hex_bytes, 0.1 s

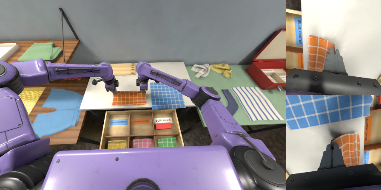R 4 574 390, 0 100 -1, 4 -1 -100, 7. L -203 574 382, 0 100 -1, -4 1 100, 3. Base. Camera 749, 0 85 53, 100 0 0

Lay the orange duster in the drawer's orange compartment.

8067AA839800800800F4780185B83A800800800F8C800800800
